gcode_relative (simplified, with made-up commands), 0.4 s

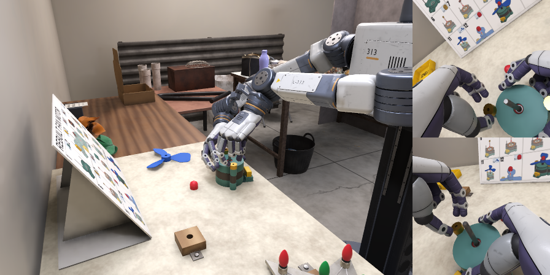R 575 -115 63, -11 79 -60, 99 15 1, 87, tips 15 -4 125, 23 96 127, 7 100 125, -10 41 66, -22 39 60. L 589 -64 97, 0 0 -100, -99 -13 0, 28, tips 15 -26 125, 23 -69 126, 6 -68 126, -10 -40 66, -22 -39 59. Base. Camera 942 578 462, -37 -85 -38, -92 40 -2

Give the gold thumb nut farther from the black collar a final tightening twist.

T1 G91 G1 X0.0 Y0.0 Z0.0 A0.0 B0.0 C0.0 S88.5
T1 M100 (thumb) 0.2 -1.1 0.0
T1 M100 (index) -0.4 4.3 -0.4
T1 M100 (middle) -0.1 -6.7 0.0
T2 G91 G1 X0.0 Y0.0 Z0.0 A0.0 B0.0 C0.0 S27.9
